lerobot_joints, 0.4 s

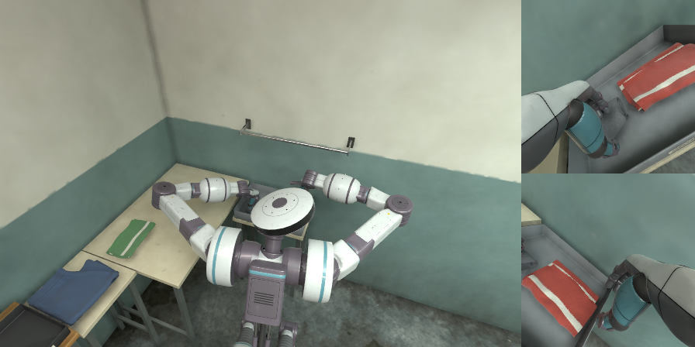R joints 137 47 -97 119 62 -77 75, 735 -111 929, -1 0 -100, 100 1 -1, 61, tips 22 17 154, 30 98 155, 6 99 155. L joints 133 58 -110 116 56 -53 59, 742 210 785, -2 0 -100, -97 22 2, 61, tips 21 -17 153, 30 -98 154, 6 -99 154. Torso joints 291. Base. Camera -632 -88 2093, 79 14 -59, 18 -98 1
{"right_j1.pos": 137.0, "right_j2.pos": 47.1, "right_j3.pos": -96.5, "right_j4.pos": 118.6, "right_j5.pos": 62.3, "right_j6.pos": -77.0, "right_j7.pos": 75.4, "right_grip.pos": 51, "right_thumb_x.pos": 21.7, "right_thumb_y.pos": 17.2, "right_thumb_z.pos": 153.6, "right_index_x.pos": 29.9, "right_index_y.pos": 98.3, "right_index_z.pos": 154.7, "right_middle_x.pos": 5.6, "right_middle_y.pos": 98.7, "right_middle_z.pos": 154.5, "left_j1.pos": 132.8, "left_j2.pos": 57.8, "left_j3.pos": -110.4, "left_j4.pos": 115.9, "left_j5.pos": 56.0, "left_j6.pos": -52.6, "left_j7.pos": 59.2, "left_grip.pos": 51, "left_thumb_x.pos": 21.3, "left_thumb_y.pos": -17.5, "left_thumb_z.pos": 153.0, "left_index_x.pos": 29.8, "left_index_y.pos": -98.1, "left_index_z.pos": 154.5, "left_middle_x.pos": 5.8, "left_middle_y.pos": -98.8, "left_middle_z.pos": 154.1, "t1.pos": 291.4, "forward.pos": 0.0, "left.pos": 0.0, "turn_left.pos": 0.0}

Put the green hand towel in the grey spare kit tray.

{"right_j1.pos": 137.2, "right_j2.pos": 47.1, "right_j3.pos": -96.4, "right_j4.pos": 118.6, "right_j5.pos": 62.4, "right_j6.pos": -77.1, "right_j7.pos": 75.3, "right_grip.pos": 57, "right_thumb_x.pos": 21.7, "right_thumb_y.pos": 14.2, "right_thumb_z.pos": 153.6, "right_index_x.pos": 29.9, "right_index_y.pos": 102.3, "right_index_z.pos": 154.7, "right_middle_x.pos": 5.6, "right_middle_y.pos": 102.7, "right_middle_z.pos": 154.5, "left_j1.pos": 136.4, "left_j2.pos": 58.1, "left_j3.pos": -110.5, "left_j4.pos": 116.6, "left_j5.pos": 59.5, "left_j6.pos": -54.0, "left_j7.pos": 57.8, "left_grip.pos": 57, "left_thumb_x.pos": 21.3, "left_thumb_y.pos": -13.5, "left_thumb_z.pos": 153.0, "left_index_x.pos": 29.8, "left_index_y.pos": -102.1, "left_index_z.pos": 154.5, "left_middle_x.pos": 5.8, "left_middle_y.pos": -101.8, "left_middle_z.pos": 154.1, "t1.pos": 289.4, "forward.pos": 0.0, "left.pos": 0.0, "turn_left.pos": 0.0}
